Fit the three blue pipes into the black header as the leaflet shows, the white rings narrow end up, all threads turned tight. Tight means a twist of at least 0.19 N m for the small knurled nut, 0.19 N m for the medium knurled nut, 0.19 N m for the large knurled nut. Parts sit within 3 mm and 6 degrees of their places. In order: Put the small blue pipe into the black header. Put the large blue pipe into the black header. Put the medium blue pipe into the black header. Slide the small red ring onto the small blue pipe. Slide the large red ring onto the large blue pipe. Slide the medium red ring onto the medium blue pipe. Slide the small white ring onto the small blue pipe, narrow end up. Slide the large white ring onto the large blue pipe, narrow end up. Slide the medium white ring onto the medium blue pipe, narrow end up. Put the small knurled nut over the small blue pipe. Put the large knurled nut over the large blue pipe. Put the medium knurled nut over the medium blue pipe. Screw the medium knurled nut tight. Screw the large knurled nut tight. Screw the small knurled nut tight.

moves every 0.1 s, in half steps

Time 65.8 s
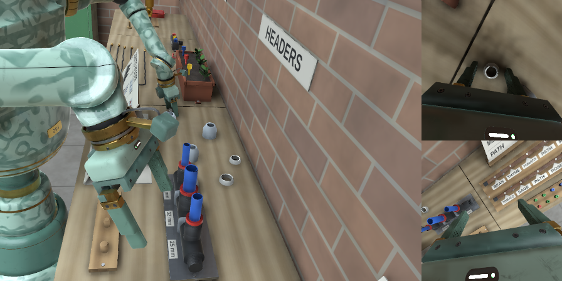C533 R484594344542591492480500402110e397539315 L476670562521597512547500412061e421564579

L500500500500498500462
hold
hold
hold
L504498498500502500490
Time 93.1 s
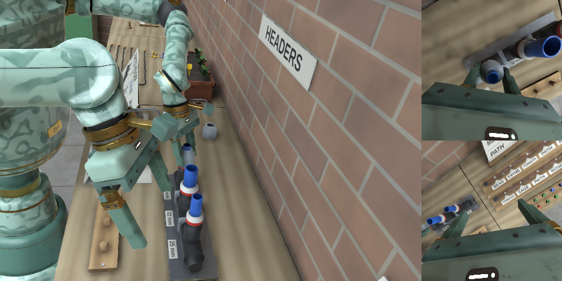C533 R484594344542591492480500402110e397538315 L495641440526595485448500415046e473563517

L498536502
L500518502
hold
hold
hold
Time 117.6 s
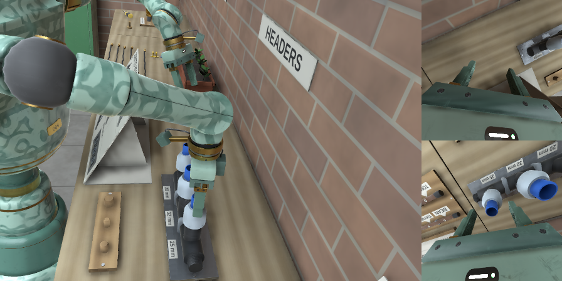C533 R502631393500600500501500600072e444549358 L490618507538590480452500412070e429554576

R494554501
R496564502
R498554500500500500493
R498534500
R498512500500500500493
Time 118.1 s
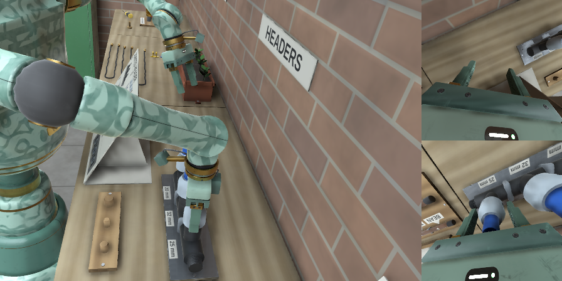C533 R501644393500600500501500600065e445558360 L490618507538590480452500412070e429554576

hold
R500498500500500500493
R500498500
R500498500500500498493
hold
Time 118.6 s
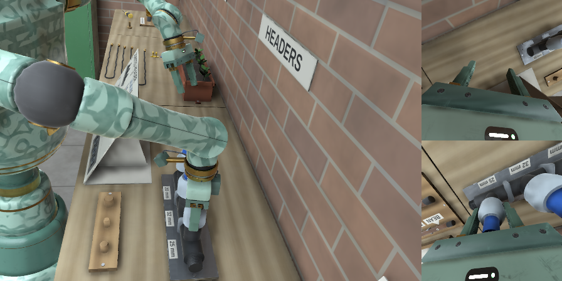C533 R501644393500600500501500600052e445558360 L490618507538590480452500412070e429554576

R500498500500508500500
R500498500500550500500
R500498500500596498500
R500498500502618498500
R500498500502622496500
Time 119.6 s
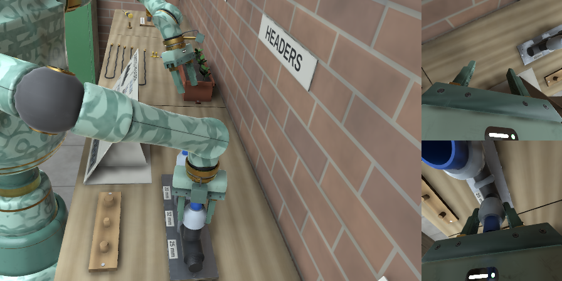C533 R501645393499600500599501488051e445560360 L490618507538590480452500412070e429554576

R498498498501624494500
R498498500499624494500e498498496
R498498500498624496500
R498498500498624496500
R498498500496622496500
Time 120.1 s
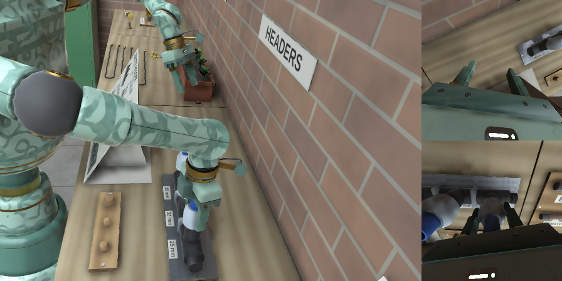C533 R502645393499600501532502405051e444561359 L490618507538590480452500412070e429554576

R496498500496622496500
R496498500496624496500
R496498500496624498500
R496498502498624498500
R496498502498624498500
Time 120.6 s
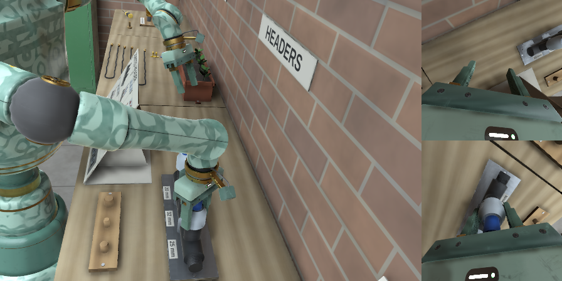C533 R502645393500600501438501422051e444563358 L490618507538590480452500412070e429554576

R496498502498624498500
R496498502500624498500
R498498502500622498500
R498498504500622496500
R498498504500624496500
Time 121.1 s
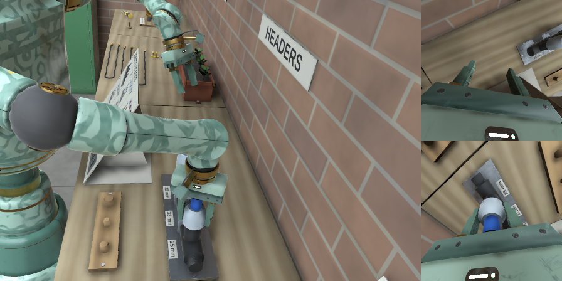C533 R501645392499600500405499532051e443566357 L490618507538590480452500412070e429554576

R498498502498624496500e498504496
R498498502498616496500
R498498502498574496500
R500498502498528496500
hold
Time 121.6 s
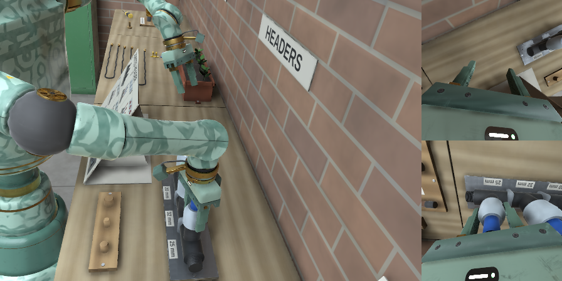C533 R501645393499600501455498590051e443567357 L490618507538590480452500412070e429554576

hold
R500498502496500498512
hold
hold
R498500500
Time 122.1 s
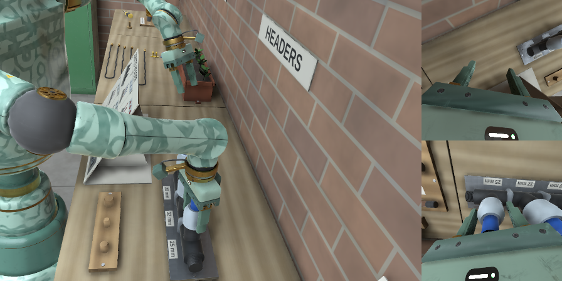C533 R501645393500600500456500590063e443567357 L490618507538590480452500412070e429554576

R498500498500490500500
R498500498500450500500
R500498498500406500500
R500498500500384502500
R500498500500380502500
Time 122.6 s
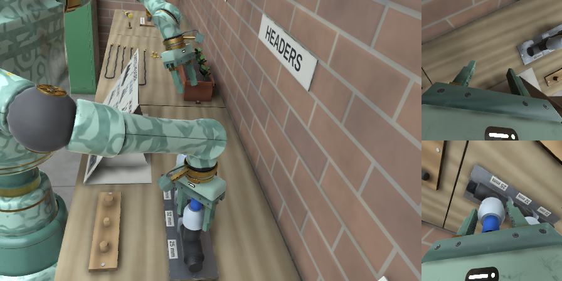C533 R501645393500600500415500552063e443566357 L490618507538590480452500412070e429554576

R500500500498378502500
R498500500498378502500
R500498500500378502500
R500498500500378502500
R500498500500378502500
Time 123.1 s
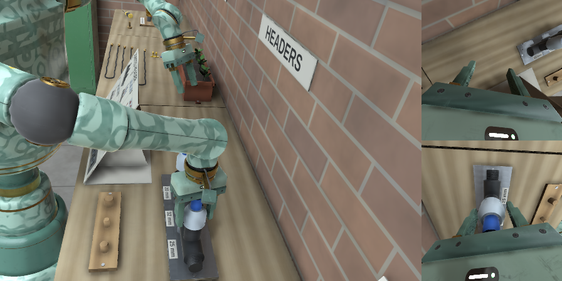C533 R501645393500600500415500448063e444563358 L490618507538590480452500412070e429554576

R498498500500378502500
R500498500500378502500
R500498500500376502500
R500500500498376502500
R498500500500378502500
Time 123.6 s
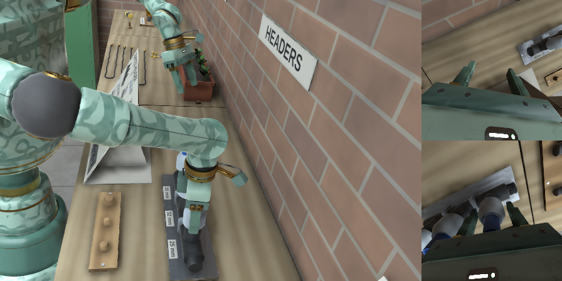C533 R501645393500600500498500400063e444561359 L490618507538590480452500412070e429554576

R498500500500380502500
R500498498500378502500
R500498500500378502500
R500498500500378502500
R498498500500378502500
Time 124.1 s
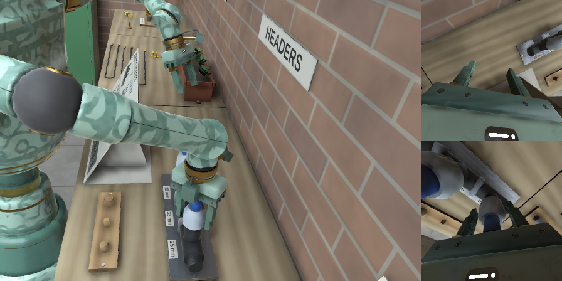C533 R501645393500600500593500462063e445560359 L490618507538590480452500412070e429554576

R500498500500378502500
R500500500500378502500
R498500500500386502493
R498500500500426502500
hold
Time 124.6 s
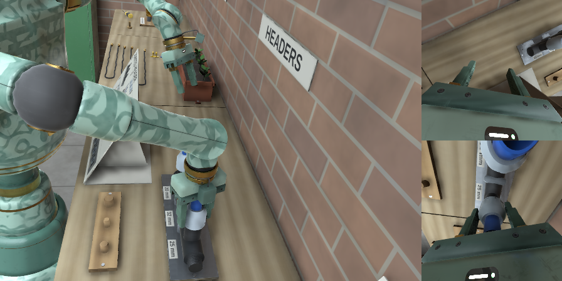C533 R501645393500600500583500555056e445559359 L490618507538590480452500412070e429554576

R500498500500496500493
hold
R498498500500500500493
hold
hold
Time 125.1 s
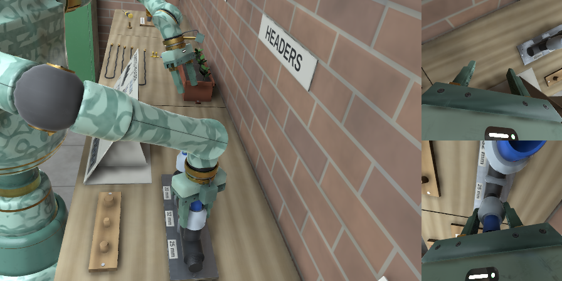C533 R501645393500600500582500557050e445559360 L490618507538590480452500412070e429554576

R498498500500508500500
R498498500500550498500
R498498500500594498500
R498498500500618498500
R498498500500622496500
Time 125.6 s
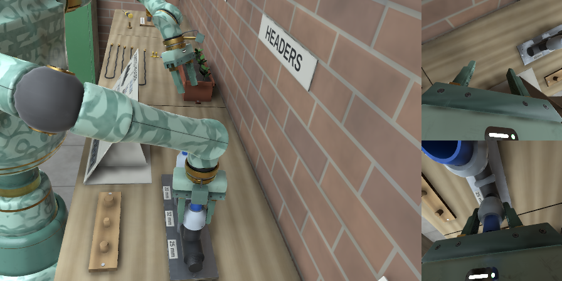C533 R501645393499600500600501494050e445560360 L490618507538590480452500412070e429554576

R498498500500622496500
R498498500498622496500
R500498500498622496500
R500498500499624494500
R500500500497622494500
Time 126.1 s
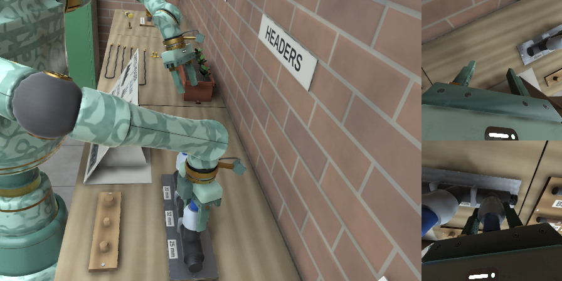C533 R501645393499600501539501408050e444561359 L490618507538590480452500412070e429554576

R498500498496622496500
R498500498498622498500
R498500498498624498500
R498500498498622498500
R498500500498622498500
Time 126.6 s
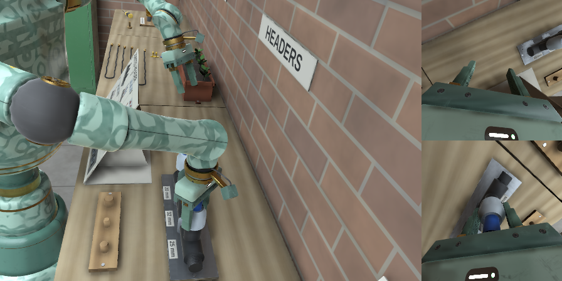C533 R501645393500600501436501423050e444563358 L490618507538590480452500412070e429554577

R498500500498622498500e498500500
R498500500498624498500
R498500500500622498500
R498500498500622496500
R498500498498622496500
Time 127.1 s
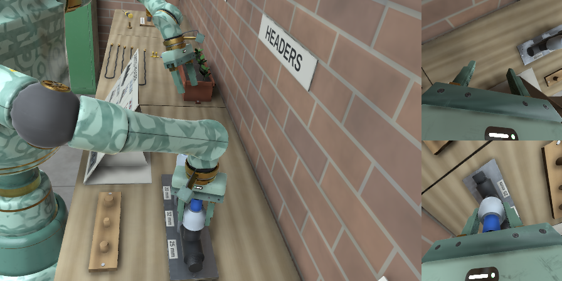C533 R501645393499600500403499522050e443565358 L490618507537590480452500412070e429554576

R498500500498624496500
R498500500498622496500
R498500500498614496500
R498500500498574496500
hold
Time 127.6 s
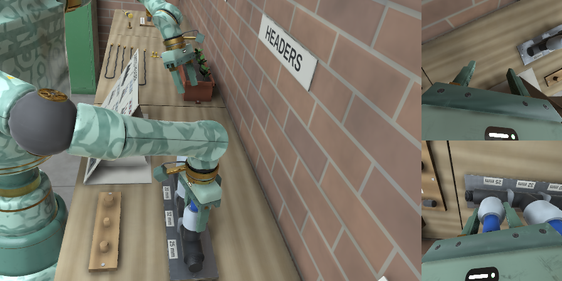C533 R502645393499600501455499589050e443568357 L490618507538590480452500412070e429554576

hold
hold
R496498500498500498513
hold
hold
hold
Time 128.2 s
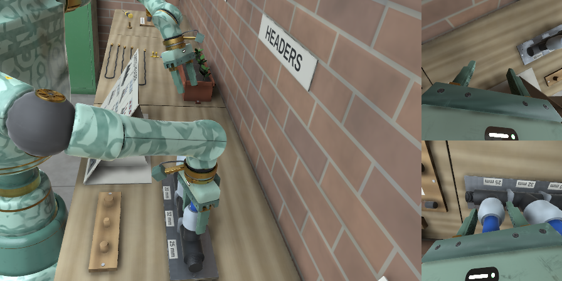C533 R501645393500600501456499590063e442568356 L490618507538590480452500412070e429554576

R502500500498474500500
R502500498498426502500
R500500500500390502500
R500498500500380502500
R500498500500378502500
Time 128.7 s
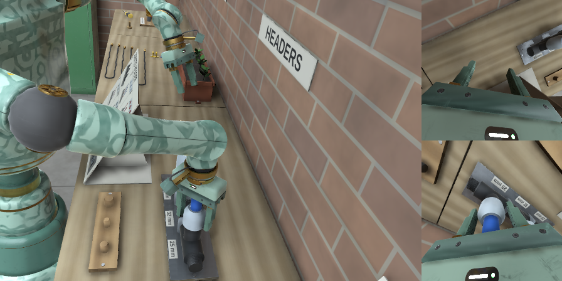C533 R501645393500600500410500543063e443566357 L490618507538590480452500412070e429554576

R500498500498378502500
R498500500498378502500
R500498500500378502500
R500498500500378502500
R500498500500378502500
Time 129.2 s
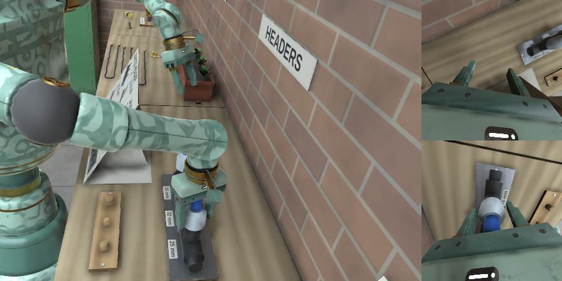C533 R501645393500600500421500439063e444564358 L490618507538590480452500412070e429554576

R498500500500378502500
R500500500500378502500
R500498500500378502500
R500498498500378502500
R500498500500378502500
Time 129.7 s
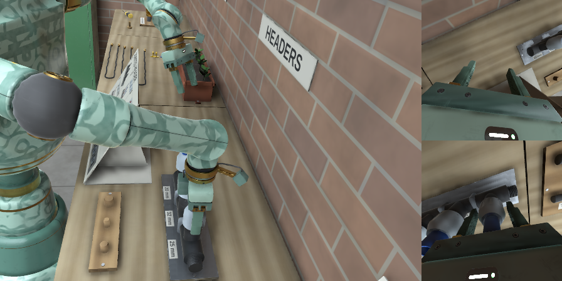C533 R501645393500600500519500402063e444562359 L490618507538590480452500412070e429554576

R498500500500378502500
R498498500500378502500
R498498500500378502500
R500498500500378502500
R500500500500378502500
